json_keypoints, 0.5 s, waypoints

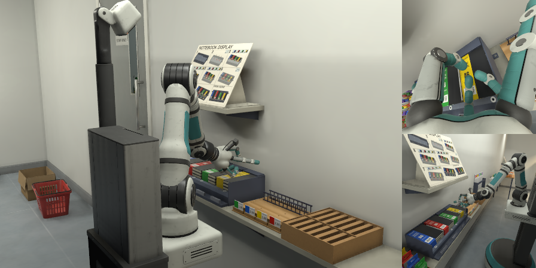R 568 342 163, 89 11 -45, -46 1 -89, 23, tips 0 -19 132, 113 -37 129, 11 16 132, -12 15 132, -113 -37 129. Base. Camera -527 -1050 637, 54 82 -19, 83 -55 -2
{"arm": {"points": [462.2, 328.3, 217.0, 578.2, 341.5, 181.8, 558.7, 341.9, 143.8], "thumb": [0.0, -19.3, 132.4], "index": [113.0, -36.7, 129.0], "middle": [11.5, 15.7, 132.4], "ring": [-11.5, 15.5, 132.4], "little": [-113.2, -37.0, 128.8]}, "base": [0.0, 0.0, 0.000]}

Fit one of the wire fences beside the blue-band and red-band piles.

{"arm": {"points": [499.0, 151.2, 153.5, 612.4, 153.6, 108.9, 590.0, 153.7, 72.4], "thumb": [0.0, -19.6, 132.4], "index": [112.2, -36.8, 129.3], "middle": [11.9, 15.9, 132.6], "ring": [-11.3, 15.7, 132.3], "little": [-113.3, -37.1, 128.6]}}
